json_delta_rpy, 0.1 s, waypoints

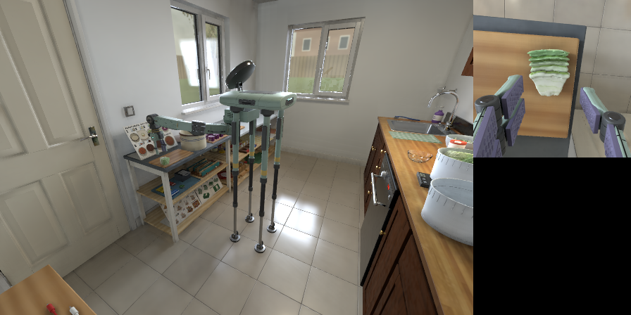R 598 430 900, -9 -1 -100, -10 99 0, 59. Base. Camera -628 1330 1467, 47 -78 -41, -86 -52 -1

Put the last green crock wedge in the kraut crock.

{"arm": {"position": {"x": -19.6, "y": -5.5, "z": -56.8}, "rotation": {"roll": -0.2, "pitch": 0.2, "yaw": -0.2}, "grip": 0.57}, "base": {"forward": -0.2, "left": -0.1, "turn_left": 0.0}}
